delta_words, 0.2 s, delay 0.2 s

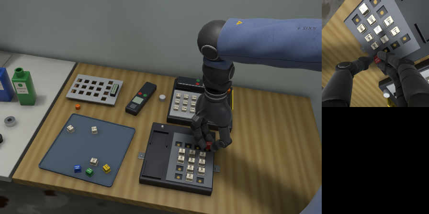R 194 739 587, 8 99 -10, -64 13 75, 8, tips 0 -16 177, 15 14 178, -15 15 178. Base. Camera 806, 4 71 70, 100 -6 0

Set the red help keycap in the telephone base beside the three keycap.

R left 1 down 1 near 2 cw 2 close 8t500503499i500497499m500497499 B500500500
